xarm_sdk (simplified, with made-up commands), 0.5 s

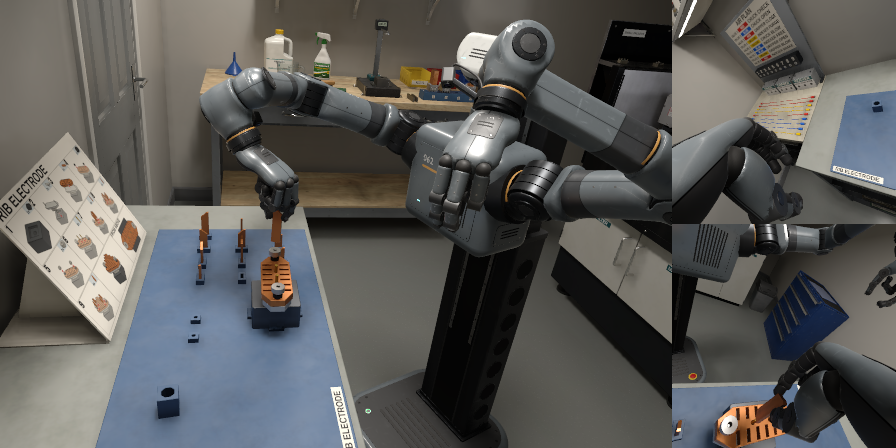R 559 -2 222, -2 1 -100, -51 86 2, 4, tips 16 32 123, 25 61 125, 6 45 63, -14 43 57. L 474 355 375, -1 1 -100, -88 -47 1, 35, tips 17 -21 124, 26 -72 125, 6 -72 124, -13 -40 67. Base. Camera 939 779 650, -49 -74 -45, -85 51 9
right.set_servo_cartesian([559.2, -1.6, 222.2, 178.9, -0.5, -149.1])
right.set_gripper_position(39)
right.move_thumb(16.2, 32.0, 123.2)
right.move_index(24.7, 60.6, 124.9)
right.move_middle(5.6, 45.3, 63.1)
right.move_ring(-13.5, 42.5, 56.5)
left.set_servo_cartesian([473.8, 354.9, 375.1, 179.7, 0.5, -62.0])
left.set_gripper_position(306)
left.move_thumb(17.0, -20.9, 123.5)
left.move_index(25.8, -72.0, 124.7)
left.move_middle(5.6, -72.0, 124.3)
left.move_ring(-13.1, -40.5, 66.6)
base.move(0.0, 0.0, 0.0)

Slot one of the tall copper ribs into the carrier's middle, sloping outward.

right.set_servo_cartesian([551.5, 23.6, 177.1, 178.5, -0.8, -133.1])
right.set_gripper_position(0)
right.move_thumb(19.2, 40.0, 121.2)
right.move_index(23.8, 52.6, 121.6)
right.move_middle(5.6, 44.8, 63.8)
right.move_ring(-13.4, 42.6, 56.4)
left.set_servo_cartesian([473.6, 354.9, 375.2, 179.7, 0.5, -62.0])
left.set_gripper_position(308)
left.move_thumb(16.6, -20.7, 123.5)
left.move_index(26.2, -72.0, 124.8)
left.move_middle(5.6, -72.4, 124.3)
left.move_ring(-13.3, -40.4, 66.7)
base.move(0.0, 0.1, 0.0)
